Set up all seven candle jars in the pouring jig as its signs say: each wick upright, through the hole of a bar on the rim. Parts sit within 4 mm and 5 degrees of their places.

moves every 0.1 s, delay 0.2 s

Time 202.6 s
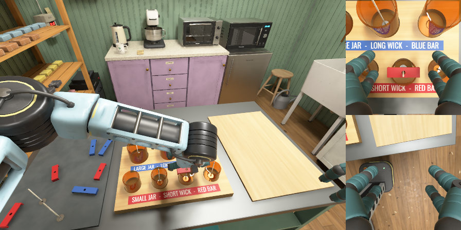C538 R592579291500598521600500500076t519454631i519546631m481546631r481453631e622547213 L509607330494590543599500514088t519552631i519448631m481448631r481552631e439535297

L449486519500478500500
L444497521500477500500
L443505521500477501500
L443508521500477501500
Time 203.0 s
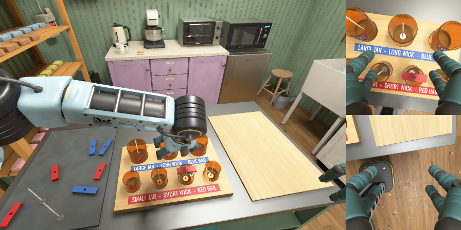C538 R592579291500598521600500500076t519454631i519546631m481546631r481453631e622547213 L494598336484590541593499537089t519553631i519447631m481447631r481553631e429532295

L443509521500476501500e477503495
L443509521501476500500
L443509521501477500500
L443510521500477501500
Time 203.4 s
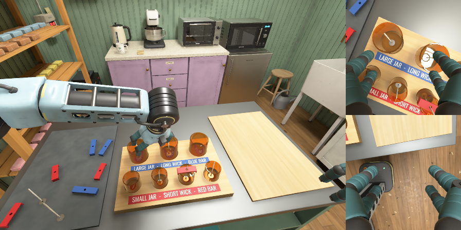C538 R592579291500598521600500500076t519454631i519546631m481546631r481453631e622547213 L476601343475590535581500559089t519553631i519447631m481447631r481553631e421534293

L443509521500477501500
L443509521500477501500
L443509521501477500500
L443511521501477500500
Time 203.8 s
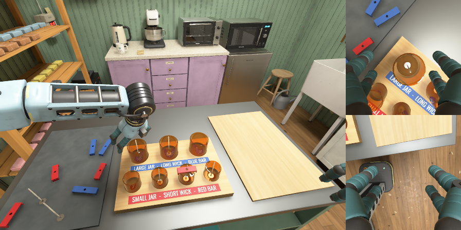C538 R592579291500598521600500500076t519454631i519546631m481546631r481453631e622547213 L456604350466590527562500579089t519553631i519447631m481447631r481553631e414537292

L444513521501477500500
L446517520500477501500
L452522518500479501500
L461526514500481501500
